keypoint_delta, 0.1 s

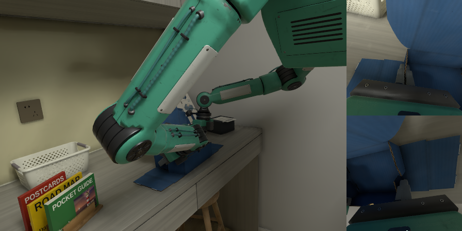R 101 375 1002, -11 98 -15, 60 19 78, 0. L -73 379 864, -61 62 50, 64 0 77, 2. Base. Camera 412, -2 22 98, 100 8 0

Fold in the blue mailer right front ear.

R501503475483491479487497486 L501507499495499496501499503 B500500500
